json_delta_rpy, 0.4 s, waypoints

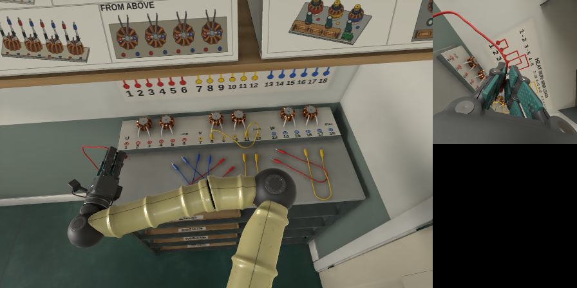R 633 171 283, 99 14 -9, 16 -65 74, 10. Base. Camera 302 -233 965, 53 13 -84, 20 -98 -3

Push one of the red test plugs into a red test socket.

{"arm": {"position": {"x": 28.1, "y": -21.9, "z": -28.6}, "rotation": {"roll": 15.9, "pitch": 0.4, "yaw": -11.8}, "grip": 0.06}}
